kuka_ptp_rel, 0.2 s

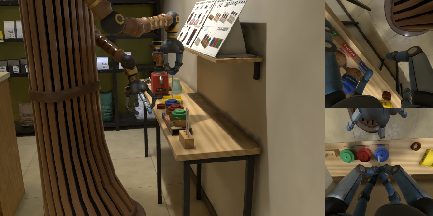R joints -51 32 -33 69 16 -97 0, 299 390 282, 0 -1 -100, 14 99 -1, 1, tips 0 -9 177, 10 0 177, 0 11 177, -10 0 177. L joints -1 -49 1 107 -8 -44 55, 173 284 68, 25 11 -96, -61 -76 -24, 60, tips 0 40 171, 146 0 157, 0 -39 171, -143 0 160. Torso joints 741. Base. Camera 1163 -1160 578, -50 82 -27, 86 51 -2

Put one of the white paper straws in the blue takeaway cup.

R: PTP_REL {A1 -1.50, A2 1.73, A3 -0.29, A4 -3.34, A5 0.99, A6 1.47, A7 -1.42}
R: GRIP(0.0)
L: PTP_REL {A1 0.04, A2 0.01, A3 -0.04, A4 0.01, A5 -0.06, A6 -0.02, A7 0.02}
L: GRIP(59.7)
